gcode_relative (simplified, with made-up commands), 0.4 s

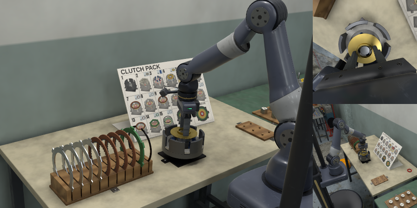R 440 127 110, 0 0 -100, 89 -45 0, 49. Base. Camera -586 985 749, 76 -53 -38, -56 -83 5

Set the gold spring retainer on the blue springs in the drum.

G91 G1 X-0.6 Y0.1 Z-8.7 A0.0 B0.0 C0.0 S39.4
